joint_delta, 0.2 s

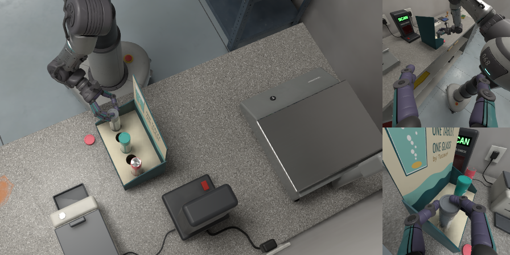R joints 126 34 -50 129 -40 90 92, 259 -436 145, 89 -30 -36, -24 -95 20, 17, tips 0 -13 95, 8 10 95, -8 21 97. L joints 144 44 50 97 1 -67 14, 298 72 373, -18 -83 -53, -98 21 1, 83, tips 0 50 96, 8 -49 97, -8 -49 97. Torso joints 431. Camera 487 -801 1239, -2 34 -94, 95 31 10

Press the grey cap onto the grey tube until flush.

R491508510493503497495484t500509496i500498500m500485497 L499498501498501500500500
